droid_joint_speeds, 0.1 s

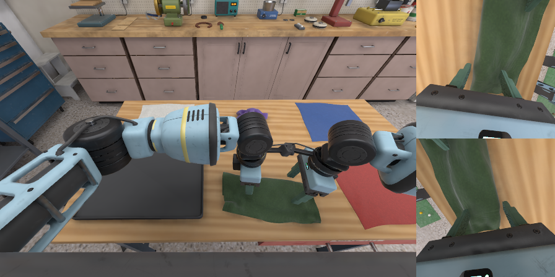R joints 94 66 -84 128 81 -80 -16, 376 -256 904, 0 13 -99, 98 -19 -2, 74. L joints 98 -2 -88 89 77 -83 -10, 400 -126 903, 0 -15 -99, -98 18 -2, 64. Torso joints 446. Base. Head 0 49. Camera 169 0 1357, 66 0 -75, 0 -100 0

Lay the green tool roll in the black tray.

[-0.02, 0.00, -0.01, -0.01, -0.03, 0.02, 0.00, 0.33, -0.02, 0.00, -0.01, 0.00, -0.02, 0.01, 0.00, 0.42, 0.000, 0.000, 0.000, 0.00, 0.00, 0.00]
